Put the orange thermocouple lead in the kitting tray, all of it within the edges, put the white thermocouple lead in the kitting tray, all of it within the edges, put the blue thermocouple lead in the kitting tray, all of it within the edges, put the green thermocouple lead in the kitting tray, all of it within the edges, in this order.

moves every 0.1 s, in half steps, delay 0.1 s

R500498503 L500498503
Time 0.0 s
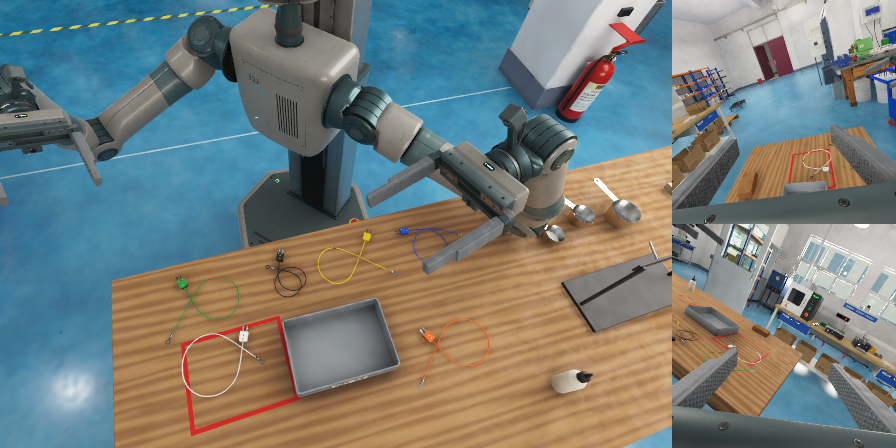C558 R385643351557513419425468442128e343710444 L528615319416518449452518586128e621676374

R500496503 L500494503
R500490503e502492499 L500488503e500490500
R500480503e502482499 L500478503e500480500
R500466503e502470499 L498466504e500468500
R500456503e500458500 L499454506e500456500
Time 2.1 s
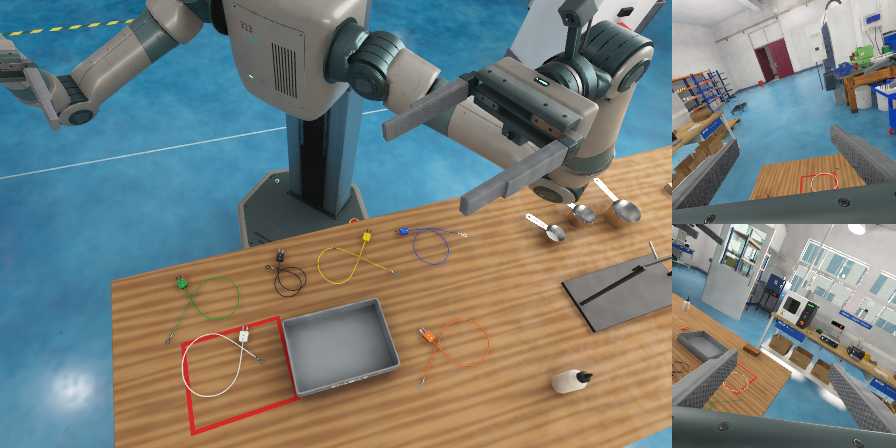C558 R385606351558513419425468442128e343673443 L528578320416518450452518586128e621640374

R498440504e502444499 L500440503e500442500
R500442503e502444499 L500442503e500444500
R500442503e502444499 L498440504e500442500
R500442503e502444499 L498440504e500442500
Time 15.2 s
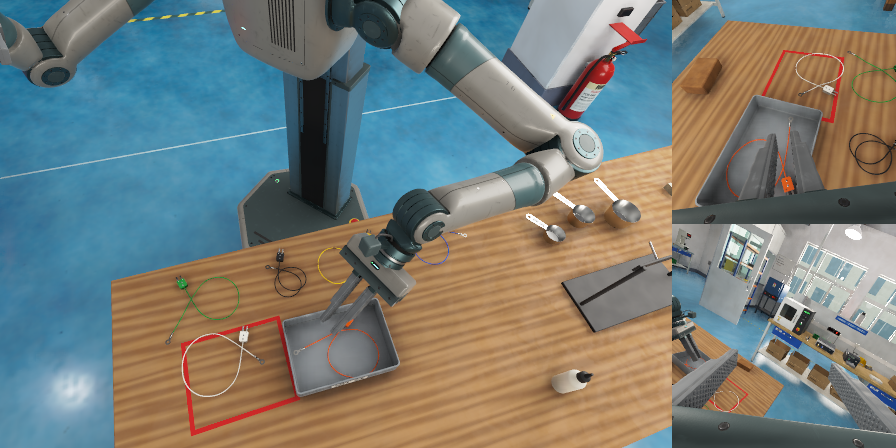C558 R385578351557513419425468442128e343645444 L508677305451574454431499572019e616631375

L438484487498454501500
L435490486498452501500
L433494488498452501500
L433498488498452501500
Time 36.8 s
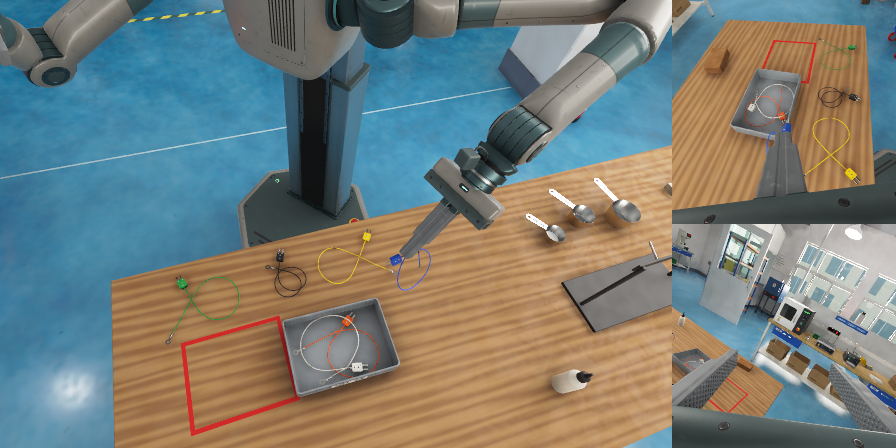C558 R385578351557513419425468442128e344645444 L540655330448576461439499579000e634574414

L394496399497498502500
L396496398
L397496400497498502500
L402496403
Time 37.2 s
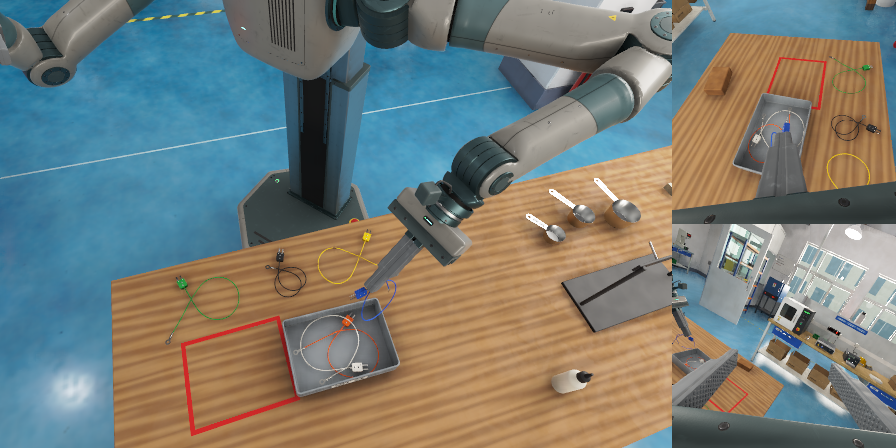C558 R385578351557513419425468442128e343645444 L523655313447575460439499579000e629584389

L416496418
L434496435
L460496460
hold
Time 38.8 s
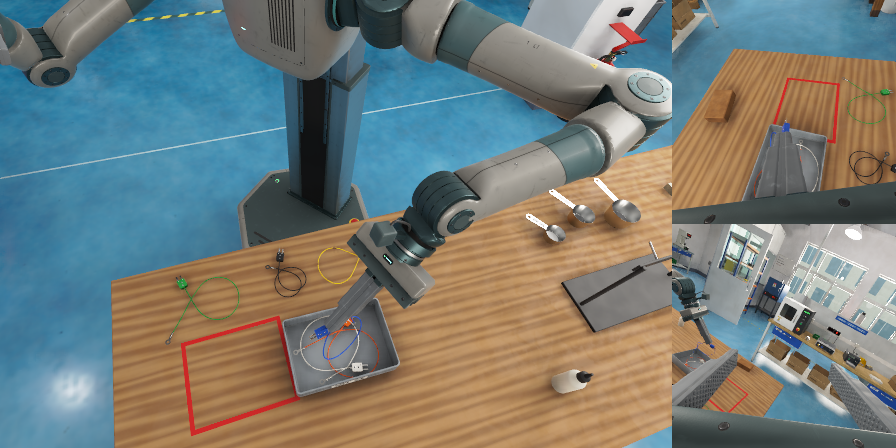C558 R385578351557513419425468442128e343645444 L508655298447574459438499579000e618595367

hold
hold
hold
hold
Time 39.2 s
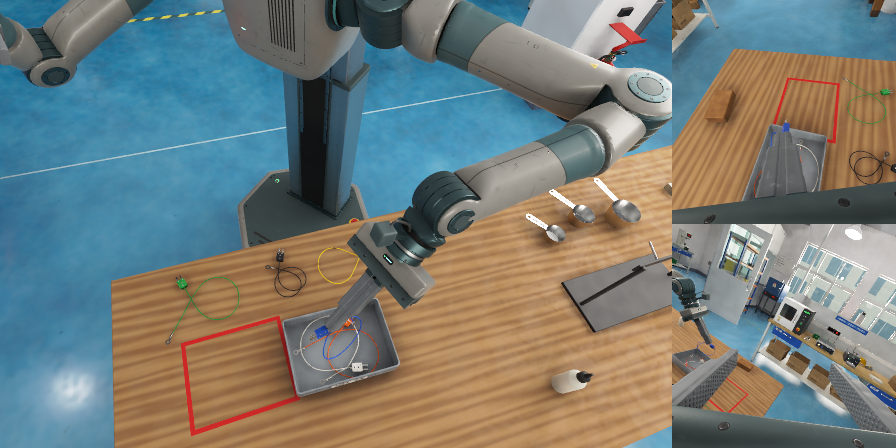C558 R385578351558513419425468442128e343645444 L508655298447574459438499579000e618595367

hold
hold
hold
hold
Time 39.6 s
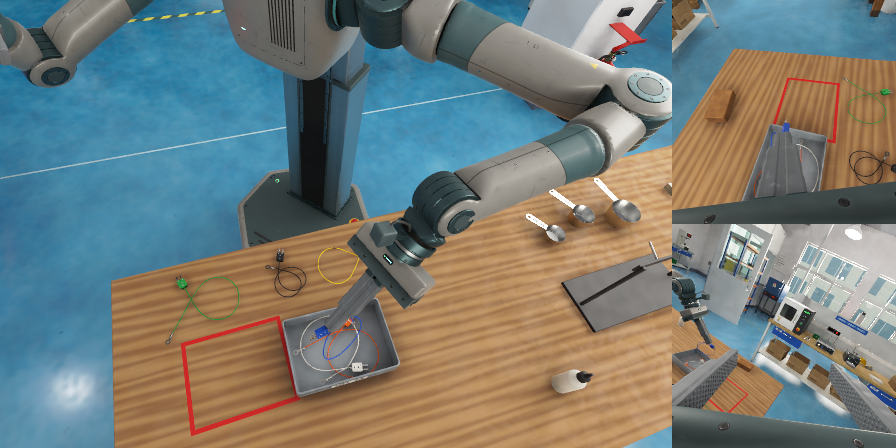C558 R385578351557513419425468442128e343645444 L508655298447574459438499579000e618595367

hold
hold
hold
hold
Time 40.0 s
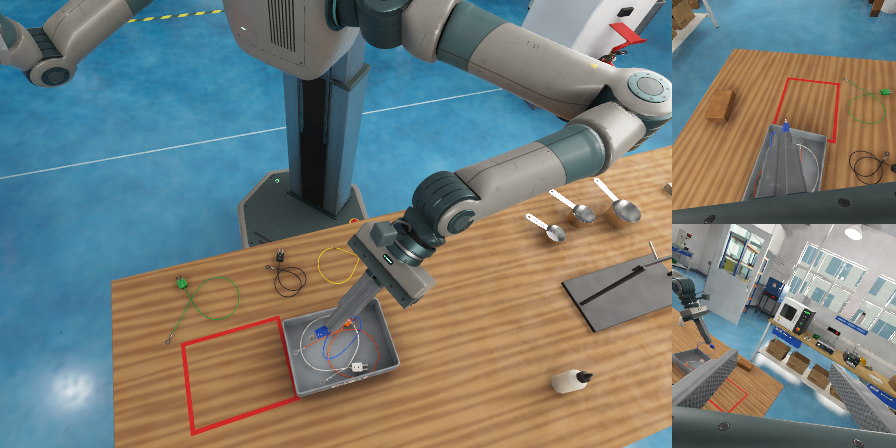C558 R385578351557513419425468442128e343645444 L508655298447574459438499579000e618595367

hold
hold
hold
hold
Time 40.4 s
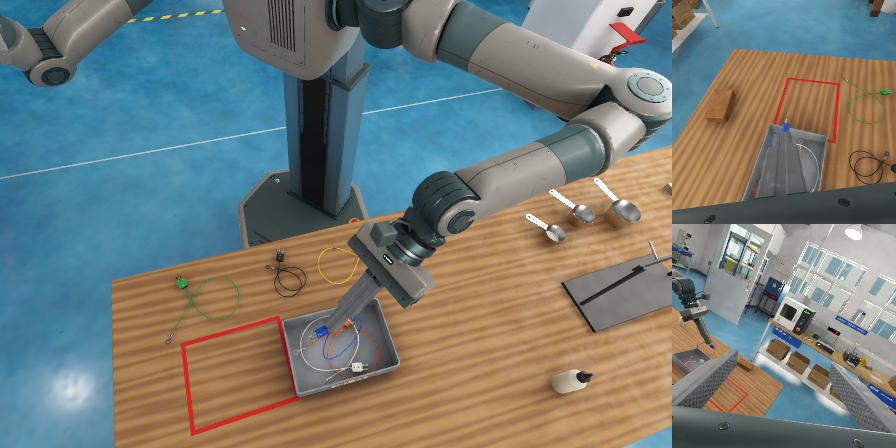C558 R385578351557513419425468442128e343645444 L508655298447574459438499579000e618595367

hold
hold
hold
hold
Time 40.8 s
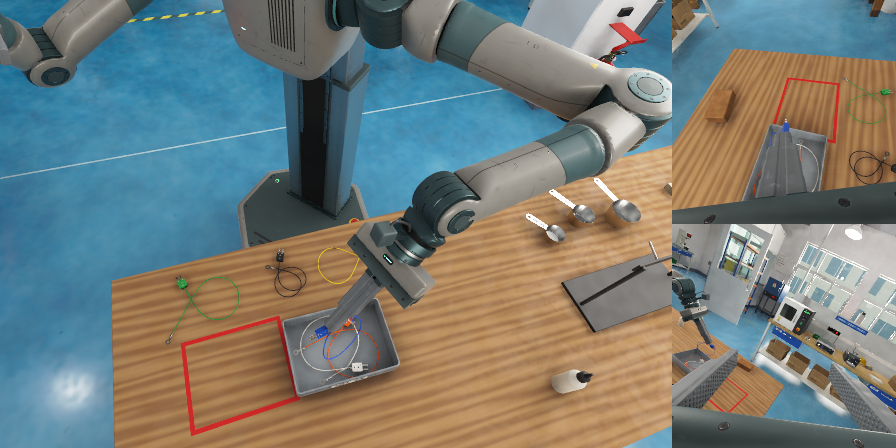C558 R385578351557513419425468442128e343645444 L508655298447574459438499579000e618595367

hold
hold
hold
hold
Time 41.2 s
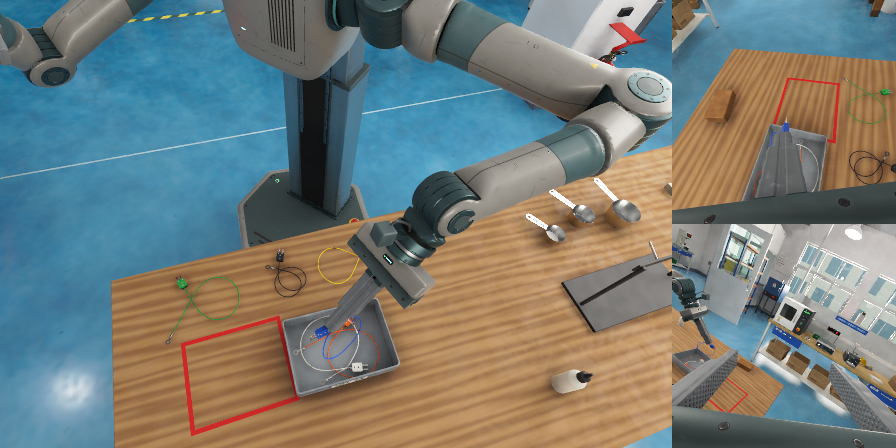C558 R385578351557513419425468442128e343645444 L508655298447574459438499579000e618595367

hold
hold
hold
hold
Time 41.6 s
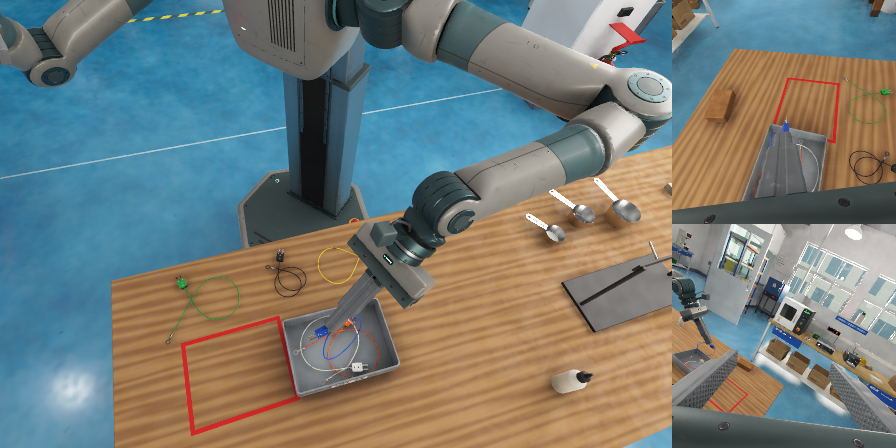C558 R385578351557513419425468442128e343645444 L508655298447574459438499579000e618595367

hold
hold
hold
hold
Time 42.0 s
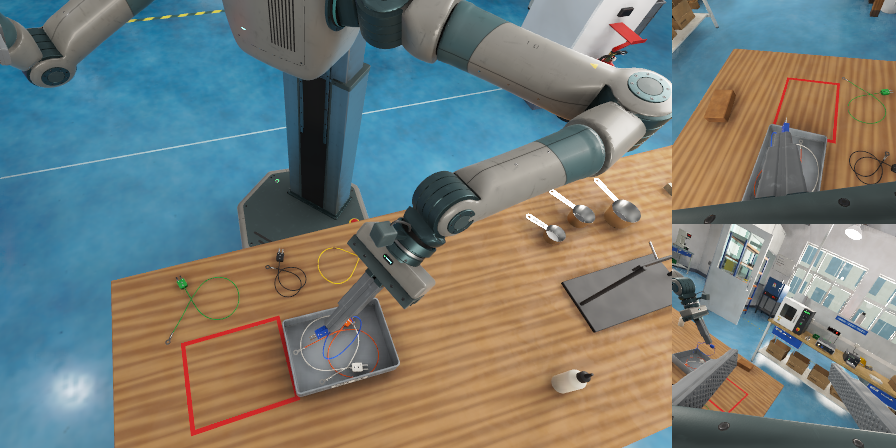C558 R385578351557513419425468442128e343645444 L508655298447574459438499579000e618595367

hold
hold
hold
hold
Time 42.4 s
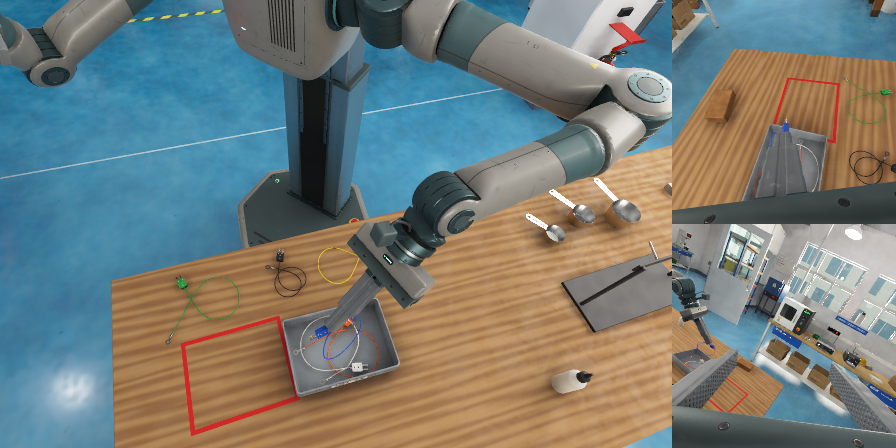C558 R385578351557513419425468442128e343645444 L508655298447574459438499579000e618595367

hold
hold
hold
hold
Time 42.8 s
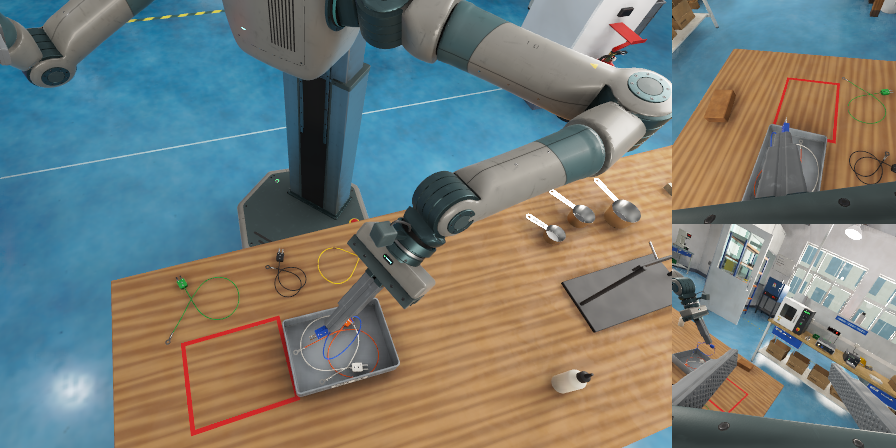C558 R385578351557513419425468442128e343645444 L508655298447574459438499579000e618595367

hold
hold
hold
hold
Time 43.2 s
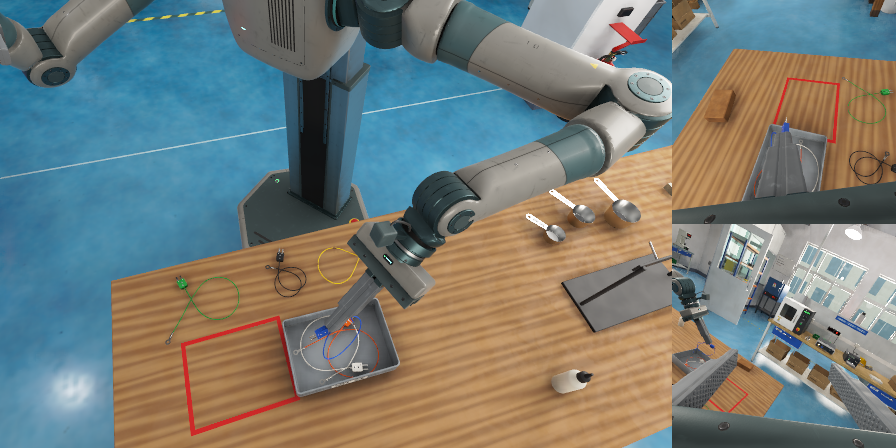C558 R385578351557513419425468442128e343645444 L508655298447574459438499579000e618595367

hold
hold
hold
hold
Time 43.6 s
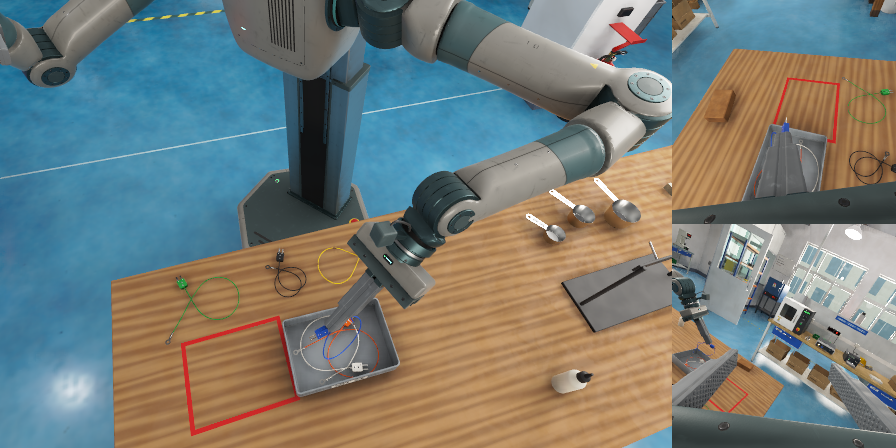C558 R385578351557513419425468442128e343645444 L508655298447574459438499579000e618595367

hold
hold
hold
hold
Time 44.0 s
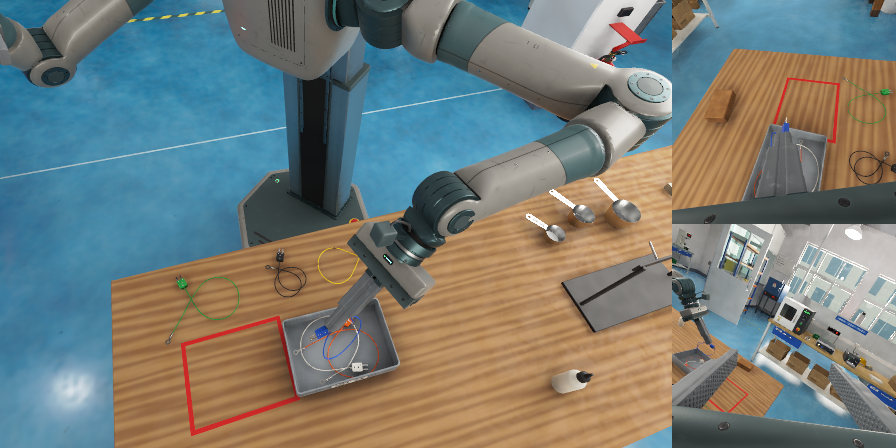C558 R385578351557513419425468442128e343645444 L508655298447574459438499579000e618595367

hold
hold
hold
hold
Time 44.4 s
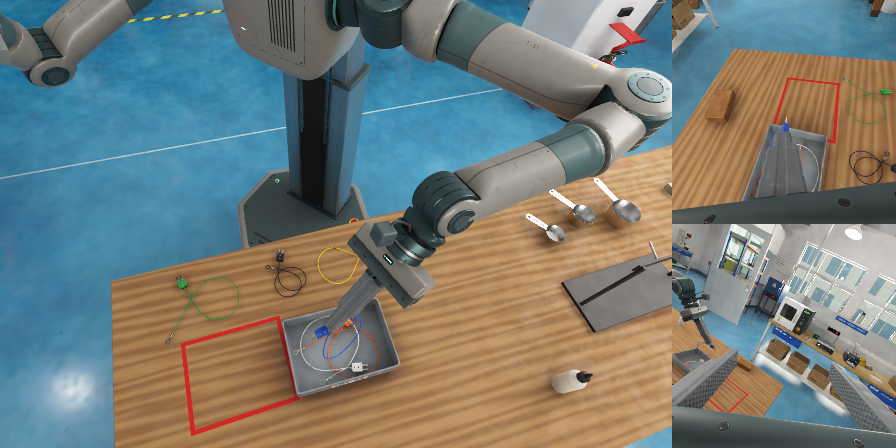C558 R385578351557513419425468442128e343645444 L508655298447574459438499579000e618595367

hold
hold
hold
hold
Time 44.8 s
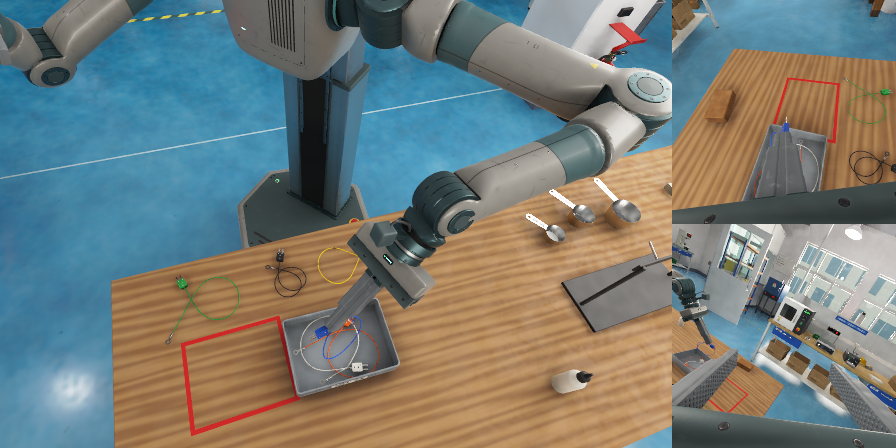C558 R385578351557513419425468442128e343645444 L508655298447574459438499579000e618595367

hold
hold
hold
hold
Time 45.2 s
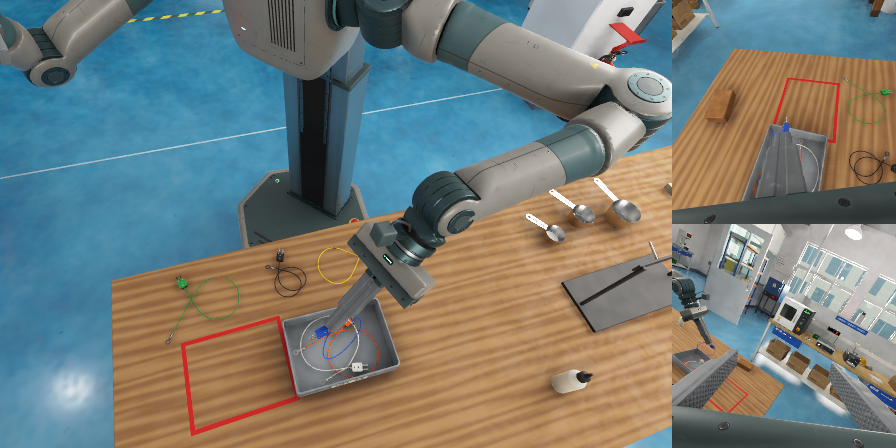C558 R385578351557513419425468442128e343645444 L508655298447574459438499579000e618595367

hold
hold
hold
hold
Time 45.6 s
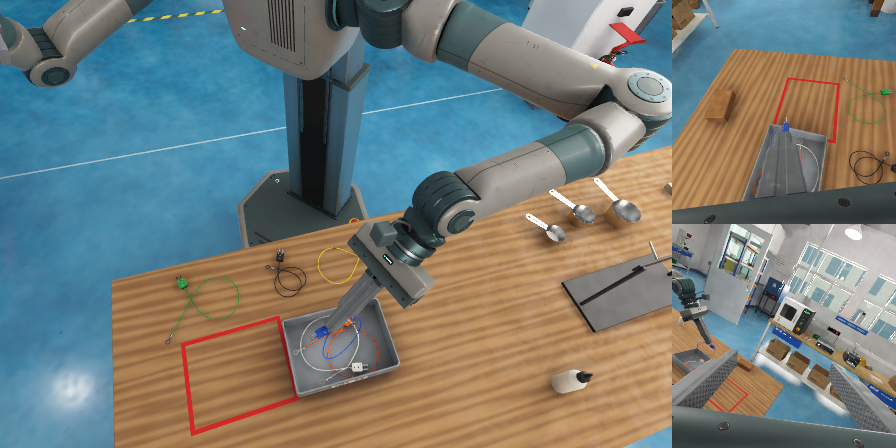C558 R385578351557513419425468442128e343645444 L508655298447574459438499579000e618595367

hold
hold
hold
hold
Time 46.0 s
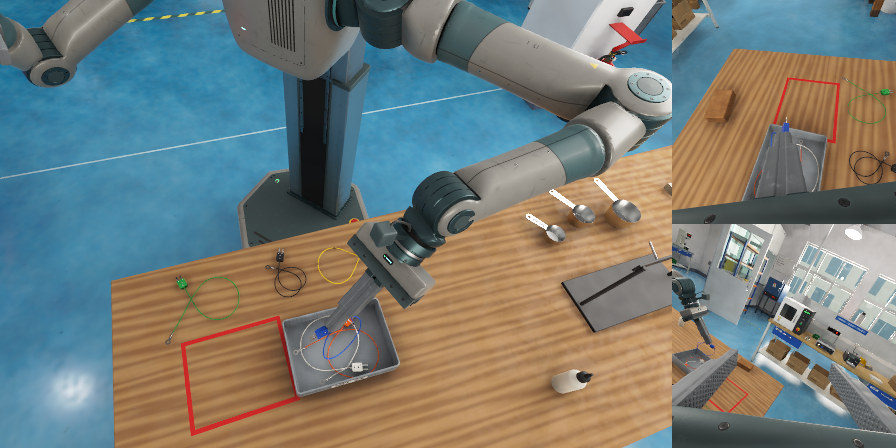C558 R385578351557513419425468442128e343645444 L508655298447574459438499579000e618595367

hold
hold
hold
hold
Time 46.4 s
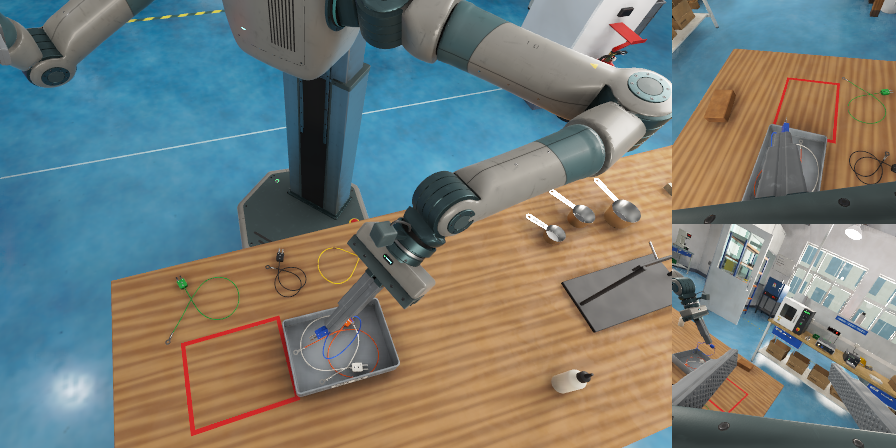C558 R385578351557513419425468442128e343645444 L508655298447574459438499579000e618595367

hold
hold
hold
hold
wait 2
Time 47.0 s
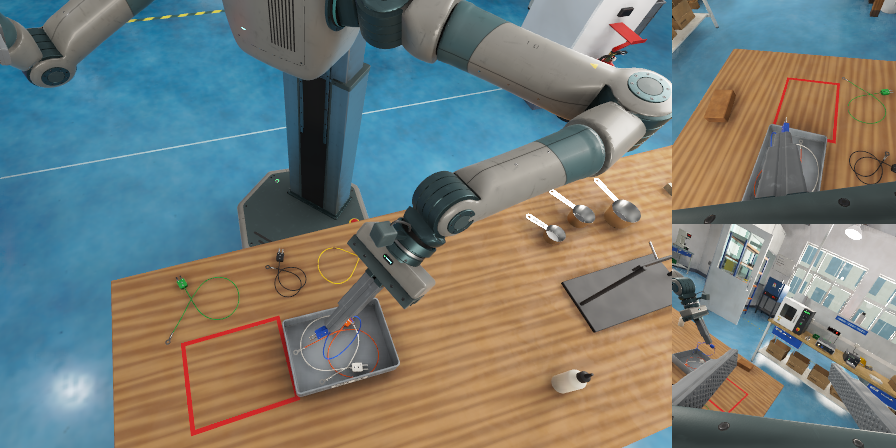C558 R385578351557513419425468442128e343645444 L508655298447574459438499579000e618595367

hold
hold
hold
hold
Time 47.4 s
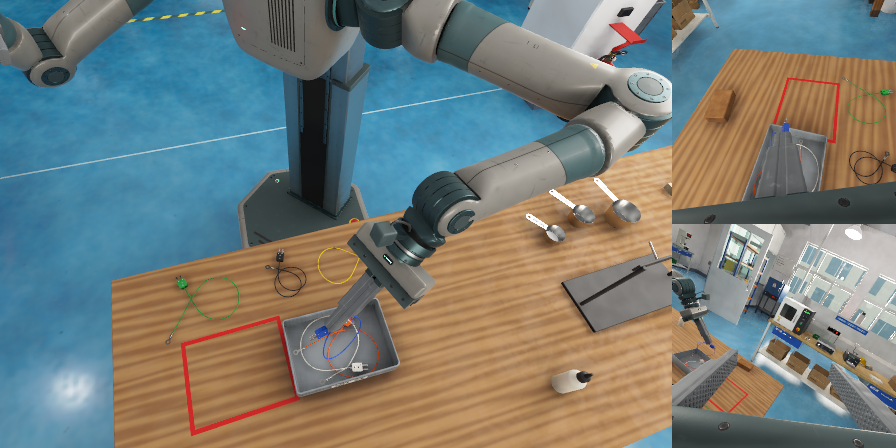C558 R385578351557513419425468442128e343645444 L508655298447574459438499579000e618595367

hold
hold
hold
hold
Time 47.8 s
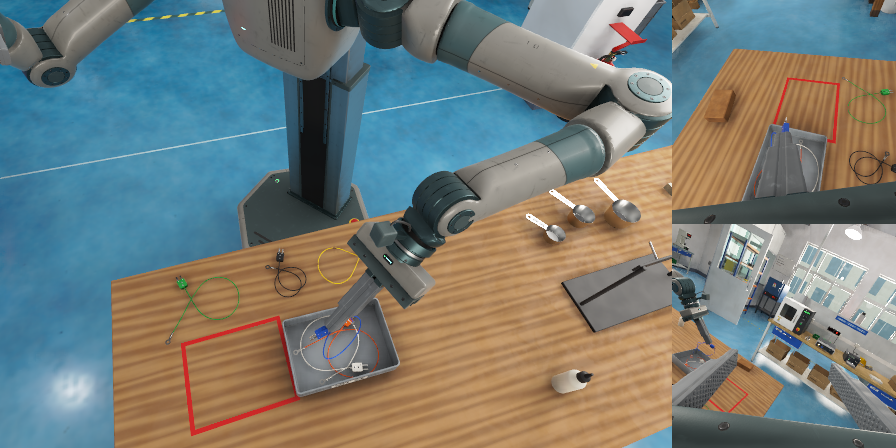C558 R385578351557513419425468442128e343645444 L508655298447574459438499579000e618595367

hold
hold
hold
hold
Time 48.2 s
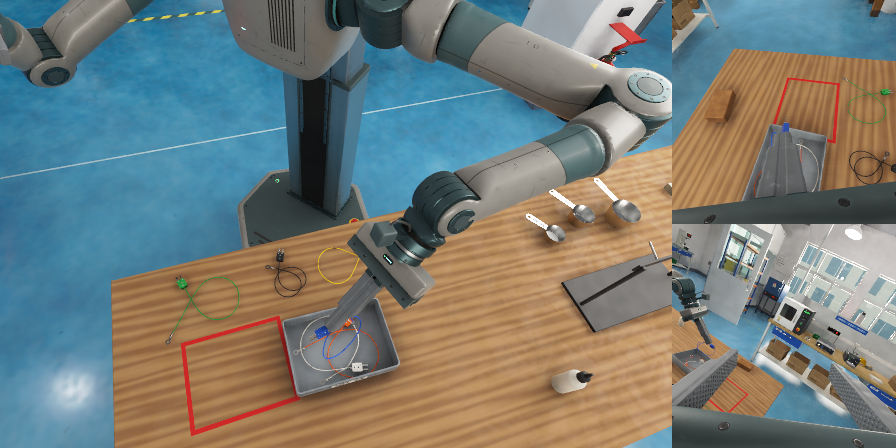C558 R385578351557513419425468442128e343645444 L508655298447574459438499579000e618595367

hold
hold
hold
hold
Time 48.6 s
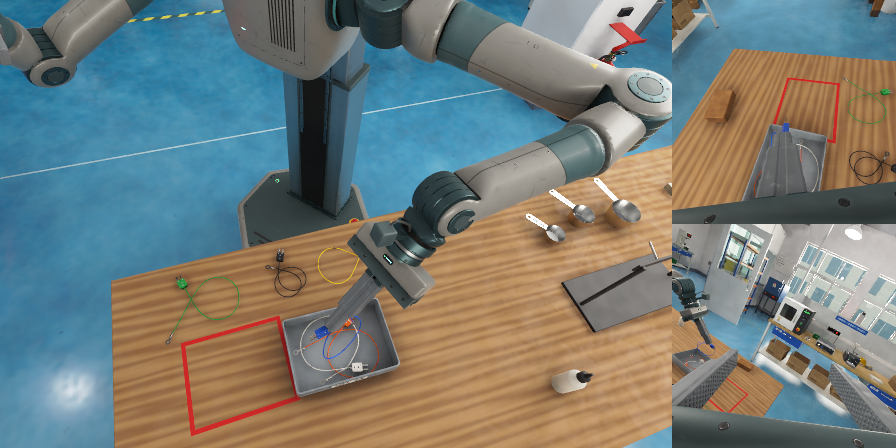C558 R385578351557513419425468442128e343645444 L508655298447574459438499579000e618595367

hold
hold
hold
hold
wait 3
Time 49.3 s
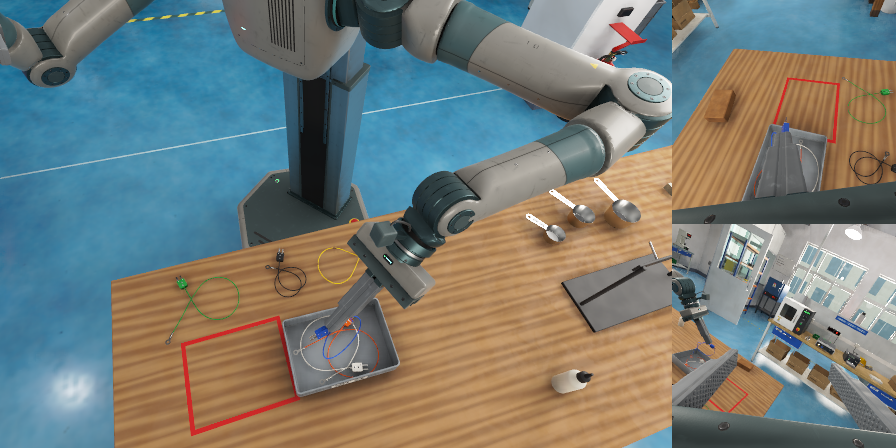C558 R385578351557513419425468442128e343645444 L508655298447574459438499579000e618595367

hold
hold
hold
hold
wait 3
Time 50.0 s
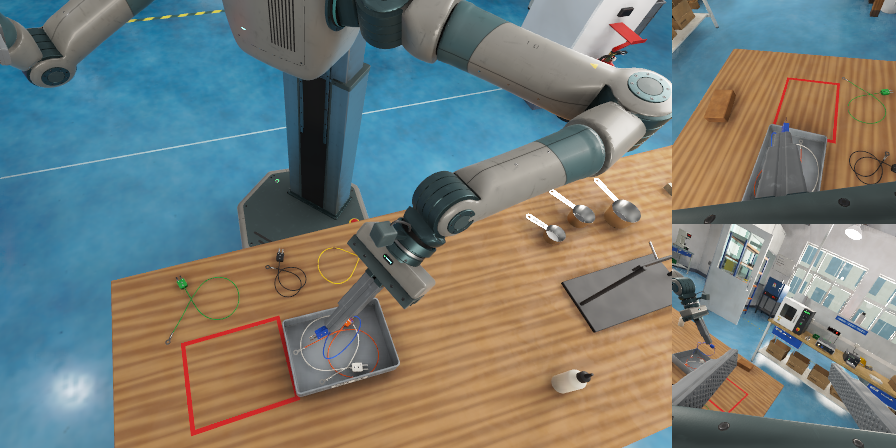C558 R385578351557513419425468442128e343645444 L508655298447574459438499579000e618595367

hold
hold
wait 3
L501526504499504498500
L499554506499506498500
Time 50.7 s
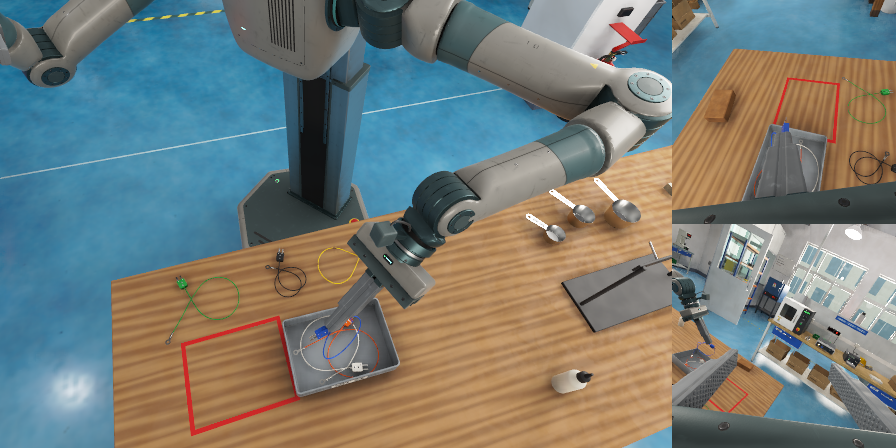C558 R385578351557513419425468442128e343645444 L508655298447574459438499579000e618595367

L497578510499506498500
L491582512500506500500
L488578514
L485574516
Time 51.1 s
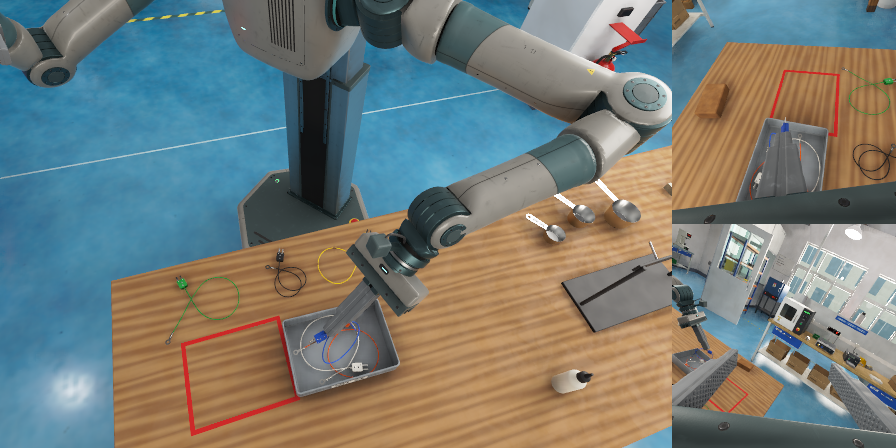C558 R385578351557513419425468442128e343645444 L508665298446574460441500580000e617597366

L483568518
L482566516
L480566517
L482566516
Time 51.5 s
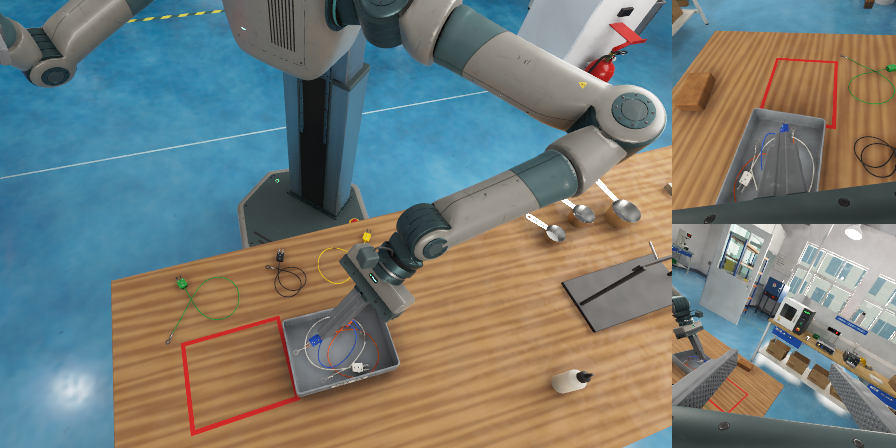C558 R385578351557513419425468442128e343645444 L506675300446574461441500581000e615601363

L482562516
L485554514
L490536510
hold
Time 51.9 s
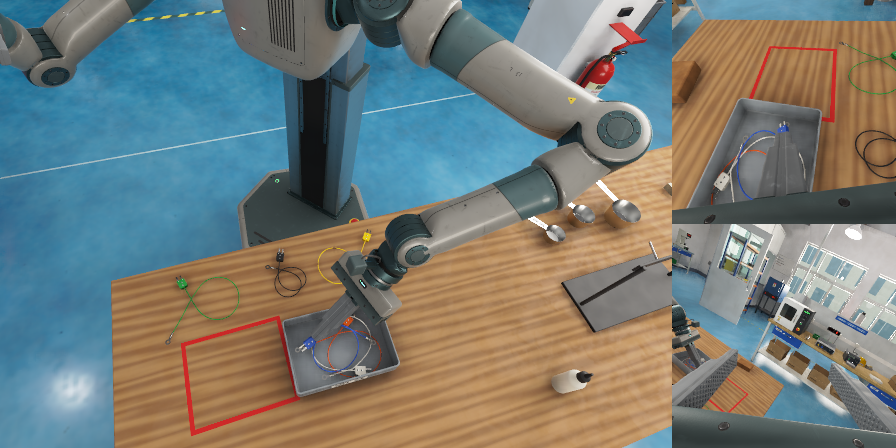C558 R385578351557513419425468442128e343645444 L503686302446574461441500581000e612605360

hold
hold
hold
L500498503
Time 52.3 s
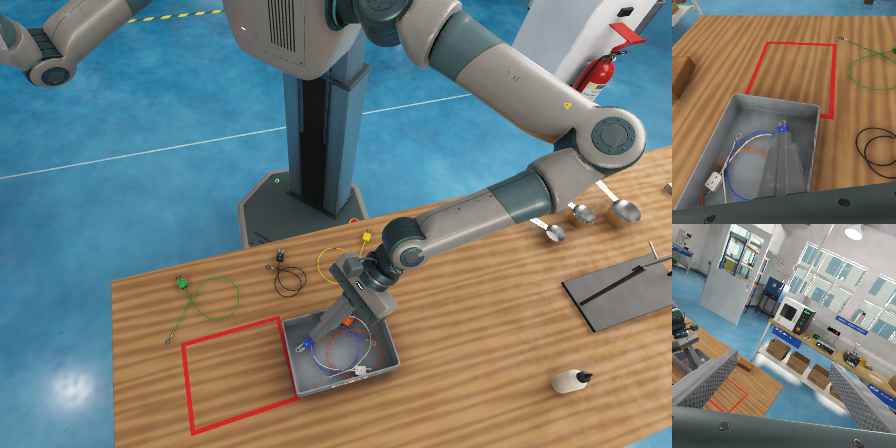C558 R385578351557513419425468442128e343645444 L502690303446574461441500581000e611607359

hold
hold
hold
L500498503498500501514
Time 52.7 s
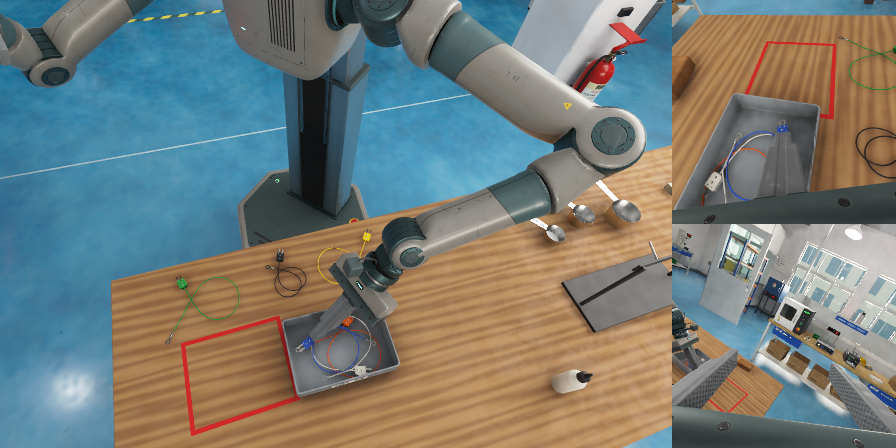C558 R385578351557513419425468442128e343645444 L502690303446574461441500581000e611607359

hold
hold
hold
L500494503
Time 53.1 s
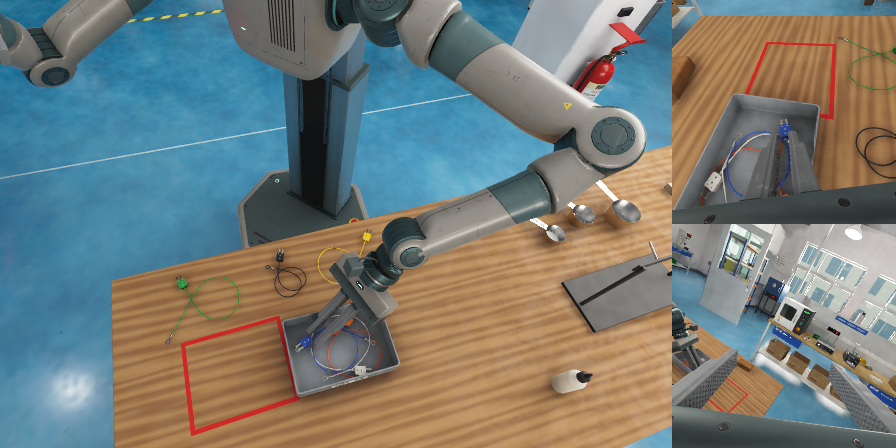C558 R385578351557513419425468442128e343645444 L502690303445574461441500581014e611607360

L500472503
L498442504499498498500
L480418507499490498500
L458412517500480500520e479492476
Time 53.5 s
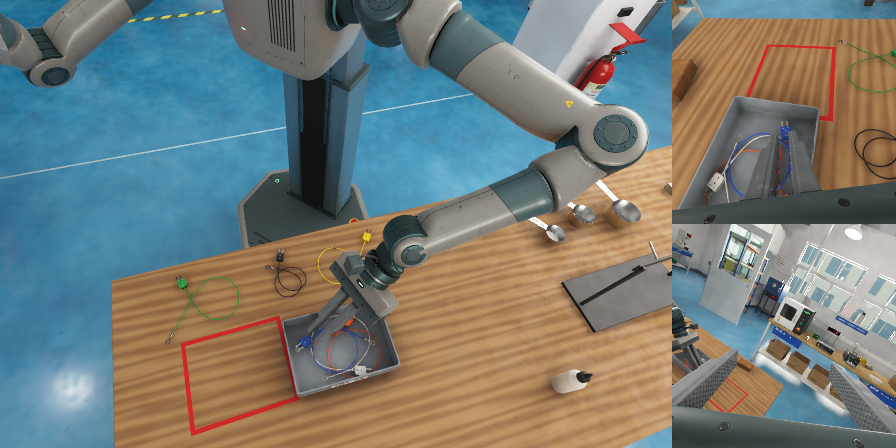C558 R385578351557513419425468442128e343645444 L502687303445574460441500581014e612605360

L431430524500468500500e452520449
L413454528500460500500
L404478532500454500500
L401494532498452501500
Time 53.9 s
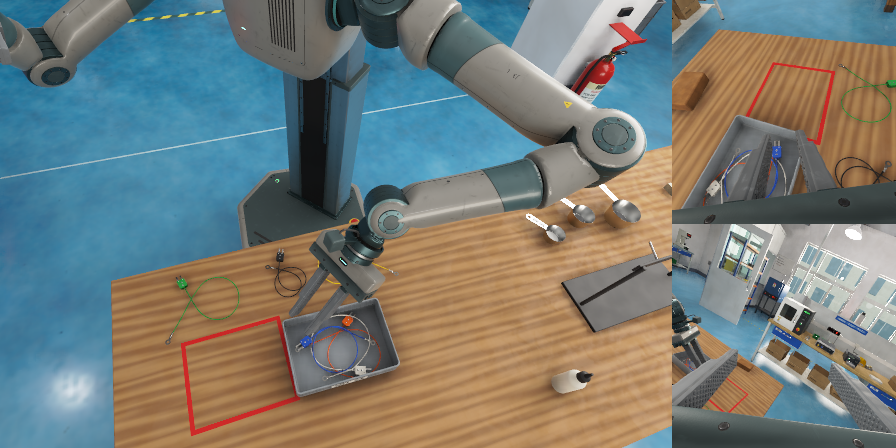C558 R385578351557513419425468442128e343645444 L493676306452574453430500572034e607607355

L402502533498450501500
L402506533497450500500
L402506533497450500500
L401508534497450500500e299588436
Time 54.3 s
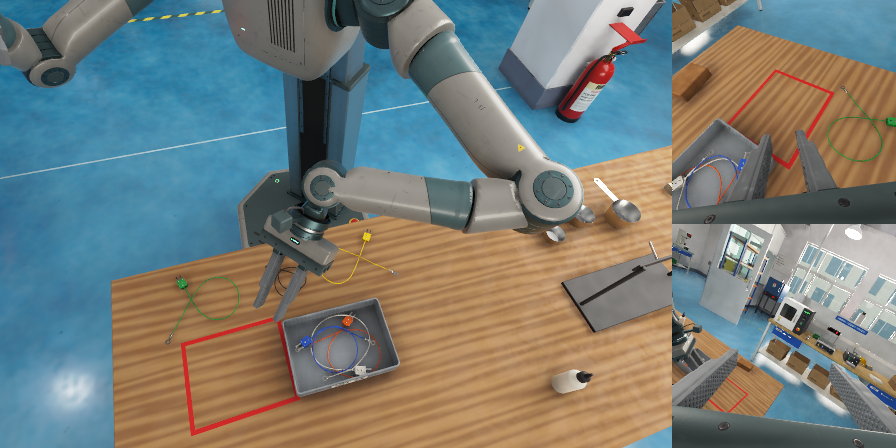C558 R385578351557513419425468442128e343645444 L478676310466574442414500551034e585621340

L402508536497450500500e290574450
L402508536497450500500e284546459
L403510538499450498500e290522467
L406510535499452498500e298496477
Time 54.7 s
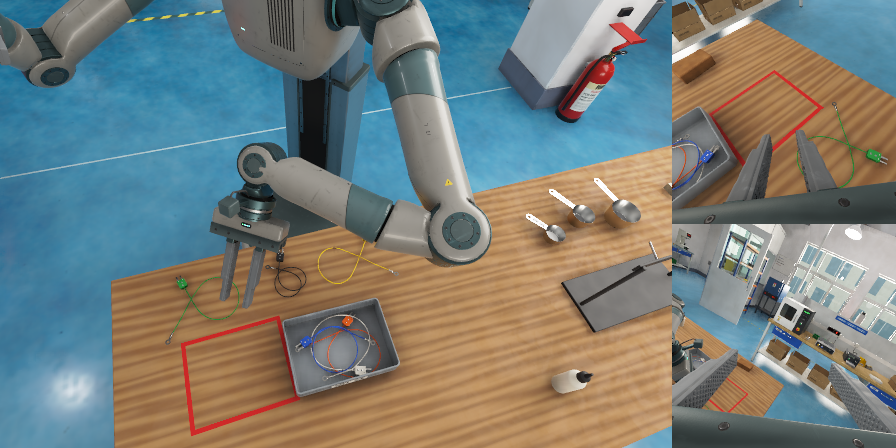C558 R385578351557513419425468442128e343645444 L462677316483574435403500526034e553634331

L411514534499454498500e309476486
L417518532497454500500e320450490
L426524528498456501500e337444500
L435530524498456501500e356448508
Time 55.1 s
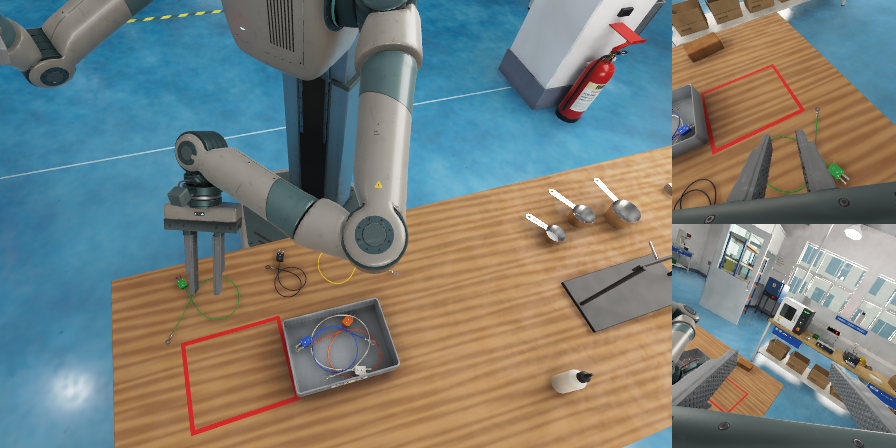C558 R385578351557513419425469442128e343645444 L447680321501573432400500499034e521631327

L453538518500462500500e388464514
L470542513500470500500e416478515
L486534508501480502500e448486511
L496520505e476494505
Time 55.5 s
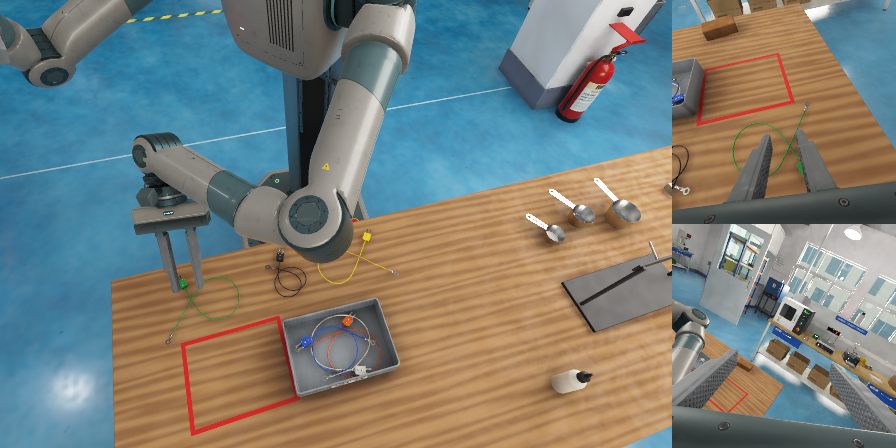C558 R385578351557513419425469442128e343645444 L437686324516573433403500477034e500625329

L501506504501496502500
hold
hold
hold
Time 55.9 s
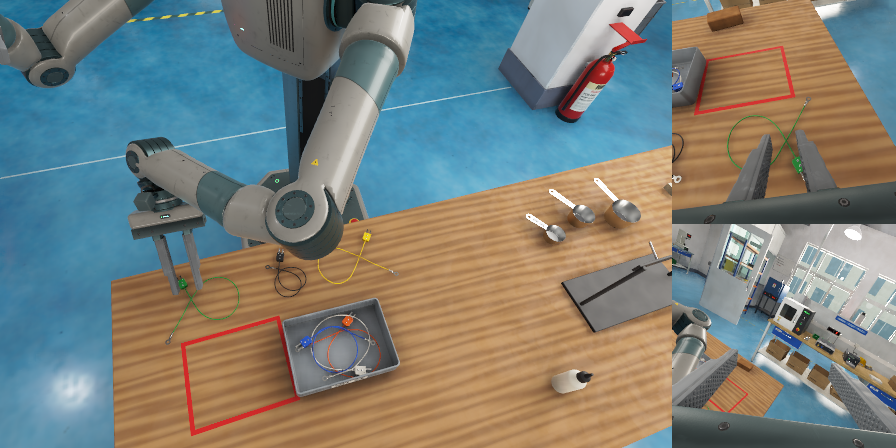C558 R385578351557513419425469442128e343645444 L437689325519573434404500473034e497624330

hold
hold
L503498498
hold
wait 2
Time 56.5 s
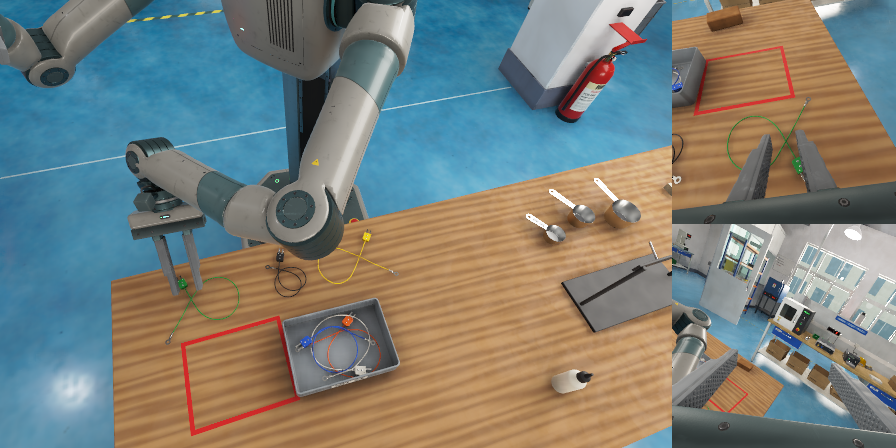C558 R385578351558513419425469442128e343645444 L437689324519573434404500473034e498624329

hold
L503510500
L504522499e496498501
L506530501e493492500
L503528500e492486499
L502522503e490488500
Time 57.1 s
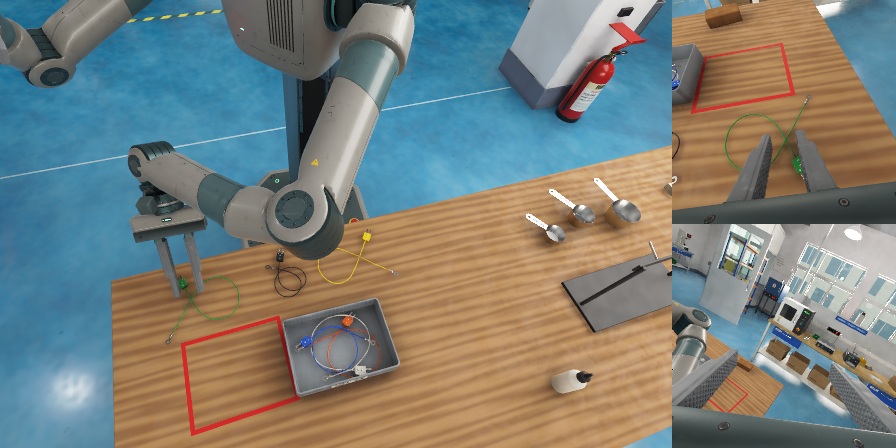C558 R385578351558513419425469442128e343645444 L437691324519573434404500473034e497623329

L502516503e493492500
Le494492499
L503506500503500500500
hold
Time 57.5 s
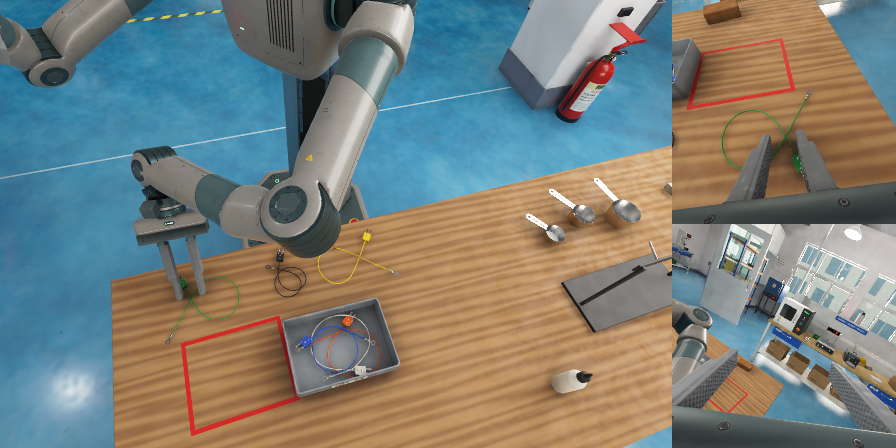C558 R385578351558513419425468442128e343645444 L437694324519573434404500473034e496621329

hold
L503506500502500499466
hold
hold
